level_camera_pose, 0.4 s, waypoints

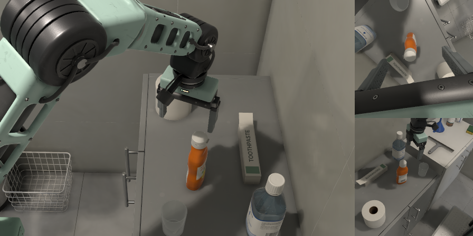R 48 767 709, 0 100 0, -93 0 38, 104. Camera 1048, 3 73 68, 100 -3 0
R512692427500600500407500538104

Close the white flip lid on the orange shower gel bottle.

R507689422500600500407500538110
